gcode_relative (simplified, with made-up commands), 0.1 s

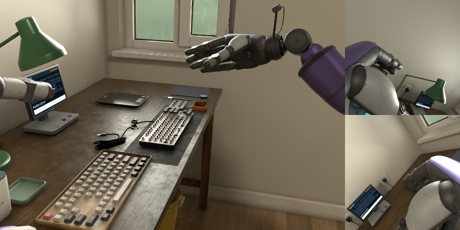R 545 -714 295, 82 48 -32, 49 -87 -3, 168, tips 26 -18 216, 37 182 218, 7 183 219, -22 184 213, -49 181 180. L 752 84 400, 12 -97 -19, -98 -9 -16, 168, tips 26 18 216, 37 -182 218, 7 -183 219, -22 -184 213, -49 -181 180. Camera 324 543 547, 23 -91 -34, -97 -25 3

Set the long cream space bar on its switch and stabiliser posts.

T2 G91 G1 X-0.2 Y-0.1 Z9.5
